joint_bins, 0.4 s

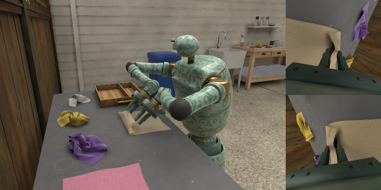R joints 113 28 -108 135 74 -113 59, 515 -90 45, 74 0 -67, -67 0 -74, 24. L joints 104 28 -99 135 76 -122 58, 511 79 48, 74 -1 -67, 67 -1 74, 24. Torso joints 166. Base. Camera 821 1053 563, -31 -89 -33, -94 33 0

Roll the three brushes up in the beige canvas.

130 128 130 129 135 129 127 56 130 129 130 129 135 128 128 56 128 128 128 128
